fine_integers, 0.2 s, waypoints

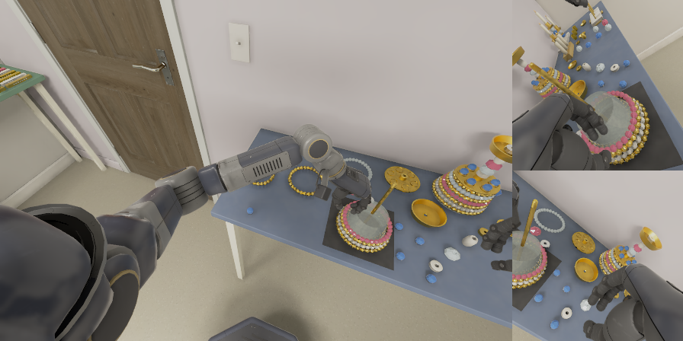R 402 -329 215, 0 0 -100, 100 0 0, 19, tips 15 30 125, 24 64 125, 7 64 125, -10 40 66, -21 39 60. L 490 -87 103, 2 -8 -100, -17 98 -8, 19, tips 15 -29 124, 24 -64 126, 6 -64 125, -10 -41 66, -21 -39 59. Base. Camera 105 26 630, 60 23 -76, 36 -93 0
40228,-32946,21456,22161,22247,-13,1906,1483,2969,12474,2370,6358,12507,652,6392,12535,-978,3994,6595,-2104,3872,5991,49039,-8688,10282,-2738,31172,-1323,1926,1472,-2934,12410,2420,-6355,12578,599,-6365,12493,-1019,-4071,6587,-2100,-3948,5916,0,0,0

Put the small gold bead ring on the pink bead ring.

40228,-32933,21461,22159,22244,-23,1892,1493,3033,12478,2368,6364,12506,651,6405,12538,-985,3990,6579,-2078,3865,6000,48711,-6823,12012,-2737,31170,-1322,1884,1482,-2928,12407,2418,-6362,12577,596,-6373,12491,-1022,-4071,6582,-2144,-3953,5871,5,-26,-1
